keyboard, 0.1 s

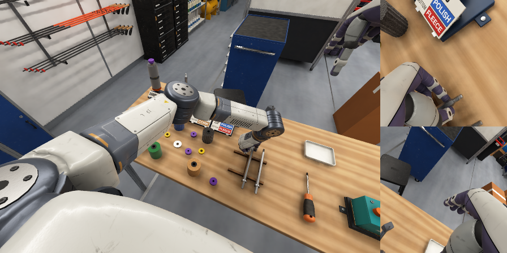R 361 189 373, 0 100 0, 43 0 90, 96, tips 15 -12 123, 21 106 124, 4 106 125, -13 107 122, -28 104 102. L 287 611 362, 46 88 -12, 78 -47 -41, 0, tips 16 -35 124, 17 -56 125, 7 -44 65, -9 -41 57, -21 -41 52. Base. Head 25 51. Camera 644, 0 78 63, 100 0 0

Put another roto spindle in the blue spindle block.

L> a2 r15 s4 i1 e2
